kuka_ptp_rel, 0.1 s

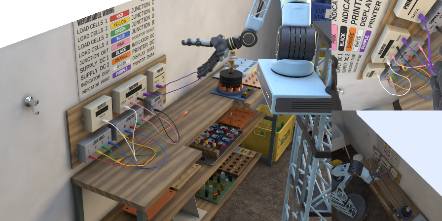R joints 97 42 25 141 -65 -50 159, 423 -410 1227, 90 -13 -42, -44 -17 -88, 152, tips 0 -93 176, 30 91 178, 0 90 178, -30 90 178. Torso joints 798. Base. Camera 536 1766 2041, 1 -89 -45, -100 -1 1

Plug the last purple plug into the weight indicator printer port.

PTP_REL {A1 -0.12, A2 -0.48, A3 -0.04, A4 0.40, A5 0.32, A6 0.28, A7 -0.32}
